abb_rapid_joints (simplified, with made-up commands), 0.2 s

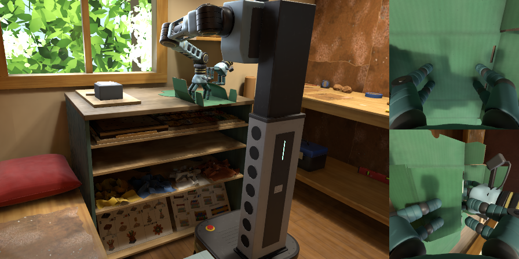R joints 66 47 -84 93 112 -53 -63, 474 -64 949, -4 69 -72, -4 72 70, 36, tips 19 -26 111, 19 26 111, -19 26 111, -19 -26 110. L joints 80 12 -107 76 84 -70 -20, 472 13 867, 0 0 -100, -5 100 0, 76, tips 19 46 131, 19 -46 131, -19 -46 131, -19 46 131. Torso joints 765. Base. Camera -917 883 1180, 82 -50 -29, -51 -86 4
T_ROB_R: MoveAbsJ [66.0,46.9,-84.2,93.3,112.0,-52.6,-62.9], v10, fine, tool0;
T_ROB_R: g_MoveTo 36.1;
T_ROB_R: Set_thumb [18.6,-26.3,110.6];
T_ROB_R: Set_index [18.6,26.0,110.7];
T_ROB_R: Set_middle [-18.6,26.0,110.9];
T_ROB_R: Set_ring [-18.6,-25.8,110.4];
T_ROB_L: MoveAbsJ [79.6,11.6,-106.6,76.4,84.1,-69.7,-19.6], v10, fine, tool0;
T_ROB_L: g_MoveTo 75.6;
T_ROB_L: Set_thumb [18.9,45.8,131.2];
T_ROB_L: Set_index [18.6,-46.0,131.2];
T_ROB_L: Set_middle [-18.6,-46.0,130.9];
T_ROB_L: Set_ring [-18.6,45.8,131.0];
Set_torso [765.0];
Set_base [0.0,0.0,0.0];

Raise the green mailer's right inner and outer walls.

T_ROB_R: MoveAbsJ [68.6,50.6,-84.8,94.1,112.3,-56.0,-63.6], v100, fine, tool0;
T_ROB_R: g_MoveTo 36.9;
T_ROB_R: Set_thumb [18.6,-27.0,110.3];
T_ROB_R: Set_index [18.6,26.9,110.7];
T_ROB_R: Set_middle [-18.6,25.9,111.0];
T_ROB_R: Set_ring [-18.6,-25.8,110.9];
T_ROB_L: MoveAbsJ [78.5,11.2,-107.1,75.4,83.6,-68.5,-19.9], v30, fine, tool0;
T_ROB_L: g_MoveTo 77.0;
T_ROB_L: Set_thumb [17.9,42.8,132.2];
T_ROB_L: Set_index [18.6,-50.8,131.2];
T_ROB_L: Set_middle [-18.6,-44.5,131.6];
T_ROB_L: Set_ring [-18.6,41.5,131.7];
Set_base [0.0,-0.1,0.0];
